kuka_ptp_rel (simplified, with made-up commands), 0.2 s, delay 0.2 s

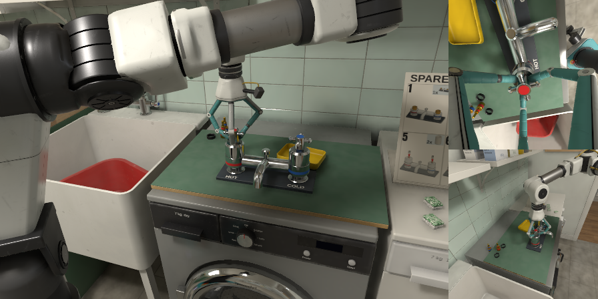R joints 52 104 -64 116 -88 75 95, 314 -474 952, 0 0 -100, -16 99 0, 21, tips 0 -16 168, 15 9 168, -15 9 168. Torso joints 394. Base. Camera -461 -253 1383, 85 -21 -48, -27 -96 -6

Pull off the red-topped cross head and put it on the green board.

PTP_REL {A1 0.41, A2 0.35, A3 0.89, A4 0.17, A5 0.65, A6 1.13, A7 -0.15}
GRIP(4.6)
SET_thumb({thumb_x 0.0, thumb_y 3.8, thumb_z -2.5})
SET_index({index_x -4.0, index_y -3.2, index_z -2.3})
SET_middle({middle_x 3.1, middle_y -2.0, middle_z -2.4})
